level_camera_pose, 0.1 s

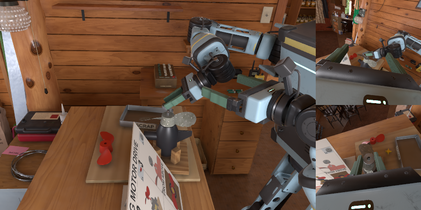R 46 403 728, -79 62 0, 0 0 100, 33. L 160 230 500, -59 7 81, 81 -2 59, 110. Camera 658, 1 49 87, 100 -3 0
R511601432421562500500500600033 L540557375441507581581498559110

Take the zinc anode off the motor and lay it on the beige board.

R507603442421562493491500600000
